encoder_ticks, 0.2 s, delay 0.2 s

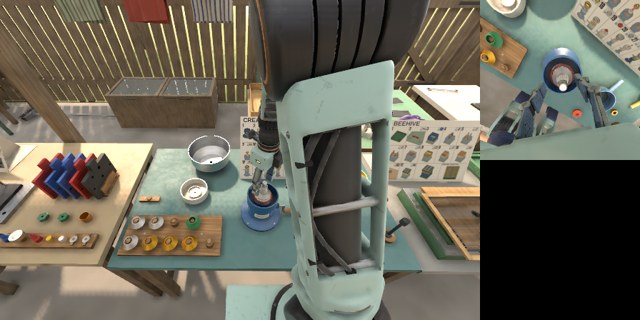R joints -37 21 -33 123 18 40 -59, 418 54 203, 0 0 -100, 77 -64 0, 70. Torso joints 421. Base. Camera 0 135 765, 69 0 -73, 0 -100 0
1628,2289,1670,3448,2254,2506,1380,70,421,0,0,2048

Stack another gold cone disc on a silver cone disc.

1512,2217,1670,3459,2181,2551,1548,70,421,0,0,2048
